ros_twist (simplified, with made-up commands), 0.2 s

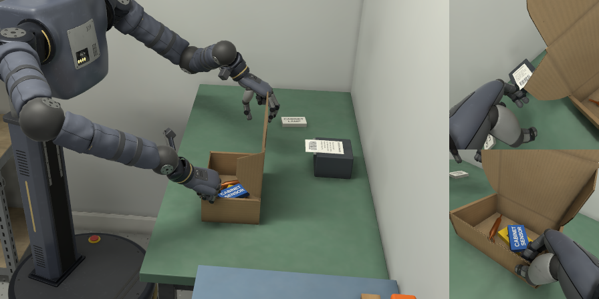R 549 -116 857, -17 35 -92, 87 50 3, 0, tips 17 38 125, 20 51 124, 7 48 124, -10 42 59, -23 40 55. L 585 198 957, 6 1 -100, -98 -20 -6, 45, tips 15 -17 125, 24 -77 125, 6 -77 125, -10 -40 66, -22 -39 59. Base. Camera 1111 -1336 1785, -33 80 -50, 92 39 2

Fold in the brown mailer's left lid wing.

right_twist: {linear: {x: 0.000, y: 0.000, z: 0.000}, angular: {x: 0.00, y: 0.00, z: 0.00}}
right_gripper: {position: 0.000}
right_thumb: {thumb_x: 0.000, thumb_y: 0.000, thumb_z: 0.000}
right_index: {index_x: 0.000, index_y: 0.000, index_z: 0.000}
right_middle: {middle_x: 0.000, middle_y: 0.000, middle_z: 0.000}
right_ring: {ring_x: -0.004, ring_y: 0.003, ring_z: -0.009}
right_little: {little_x: -0.002, little_y: 0.002, little_z: -0.006}
left_twist: {linear: {x: 0.002, y: -0.001, z: -0.001}, angular: {x: 0.00, y: 0.00, z: 0.00}}
left_gripper: {position: 0.045}
left_thumb: {thumb_x: 0.000, thumb_y: 0.000, thumb_z: 0.000}
left_index: {index_x: 0.000, index_y: 0.000, index_z: 0.000}
left_middle: {middle_x: 0.000, middle_y: 0.000, middle_z: 0.000}
left_ring: {ring_x: 0.000, ring_y: 0.000, ring_z: 0.000}
left_little: {little_x: 0.000, little_y: 0.000, little_z: 0.000}
cmd_vel: {linear: {x: 0.000, y: 0.000}, angular: {z: 0.00}}
